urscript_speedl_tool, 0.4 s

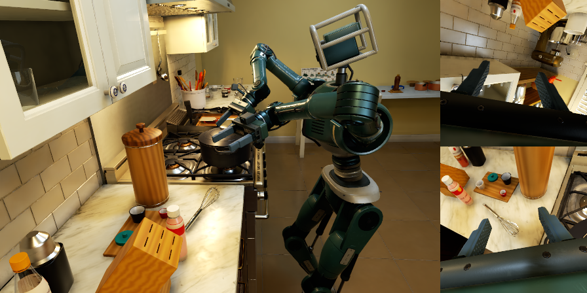R -5 362 1100, -74 57 -36, -45 -1 90, 76. L -6 309 789, -81 21 -54, 56 1 -83, 75. Base. Camera 1565, -2 38 93, 100 6 0

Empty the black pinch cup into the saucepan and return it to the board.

speedl(in_tool([0.000, 0.000, 0.000, 0.00, 0.00, 0.00]), a=5) # right
rq_move(78) # right
speedl(in_tool([0.000, 0.000, 0.000, 0.00, 0.00, 0.00]), a=5) # left
rq_move(82) # left
set_base([0.107, 0.141, 0.067])
